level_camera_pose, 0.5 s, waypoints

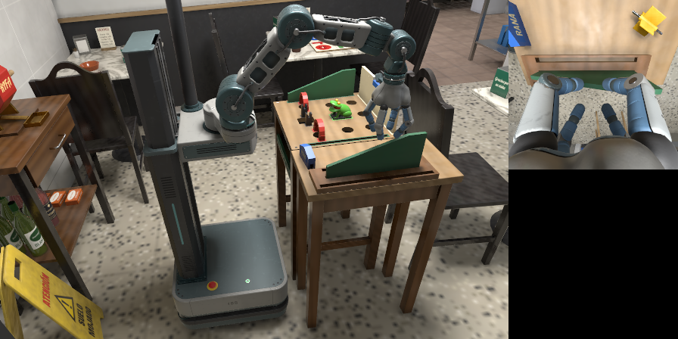R 374 584 996, 0 100 -1, 79 0 -62, 52, tips 0 -36 157, 35 0 158, 0 35 158, -36 0 157. Base. Camera 761, -4 58 81, 100 6 0
R594646499500600499579500438052t500500500i500500500m500500500r500500500 B500500500

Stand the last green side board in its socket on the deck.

R593657499501600499579499438033t500510500i489500500m500490500r509500500
